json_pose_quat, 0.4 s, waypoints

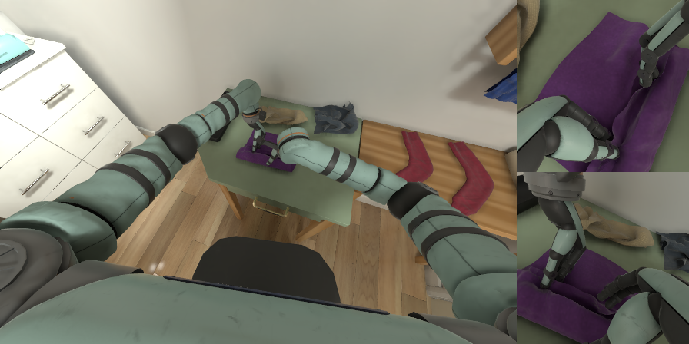R 475 13 816, -8 40 -91, 92 -32 -22, 55, tips 12 6 104, 18 73 106, 3 73 105. L 525 84 781, -72 17 -67, -54 48 69, 0, tips 12 -36 106, 17 -45 106, 3 -43 106. Base. Camera 139 10 1332, 46 8 -88, 13 -99 -2
{"right": {"position": [0.475, 0.013, 0.816], "rotation": [0.192, -0.807, -0.552, -0.082], "gripper": 0.055, "thumb": [0.012, 0.006, 0.104], "index": [0.018, 0.073, 0.106], "middle": [0.003, 0.073, 0.105]}, "left": {"position": [0.525, 0.084, 0.781], "rotation": [0.304, 0.434, -0.805, -0.267], "gripper": 0.000, "thumb": [0.012, -0.036, 0.106], "index": [0.017, -0.045, 0.106], "middle": [0.003, -0.043, 0.106]}, "base": [0.000, 0.000, 0.000]}

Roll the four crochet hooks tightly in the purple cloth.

{"right": {"position": [0.467, 0.027, 0.811], "rotation": [0.137, -0.813, -0.551, -0.132], "gripper": 0.054, "thumb": [0.012, 0.006, 0.105]}, "left": {"thumb": [0.014, -0.052, 0.100], "index": [0.016, -0.032, 0.101], "middle": [0.004, -0.036, 0.103]}}
